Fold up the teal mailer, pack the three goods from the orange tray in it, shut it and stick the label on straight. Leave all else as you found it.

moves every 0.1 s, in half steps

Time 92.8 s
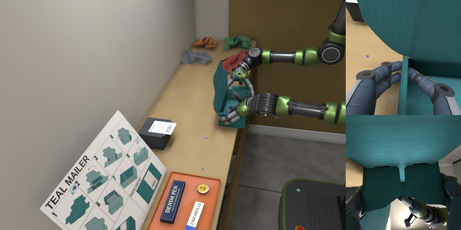C535 R560694553480555419597500477122t500428646i512564648m488570648e663645555 L536693508423560521528502596004t500512644i512491646m488491646e650646440

Rt500500501i500499500m500498500
Rt500500501i500499500m500499500
R503498499t500499500i500499500m500501500
Ri500499500m500502500
hold
R503498497i500500499
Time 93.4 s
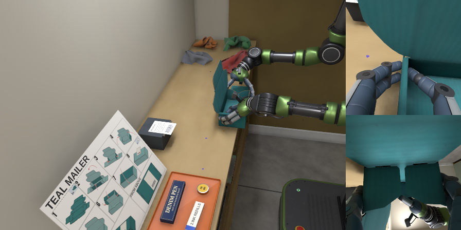C535 R560694554480555419597500476126t500424645i512565647m488572647e663646555 L536693508423560521528502596004t500512644i512491646m488491646e650646440

R505496498t500501500m500499500
Ri500501500
R503498499
hold
Ri500499500
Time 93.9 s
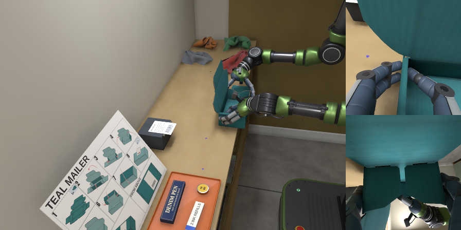C535 R560694553480555419597500476126t500425645i512566647m488571647e664646555 L536693508423560521528502596004t500512644i512491646m488491646e650646440

hold
L503504499
L503512499
L504520500
L505524498
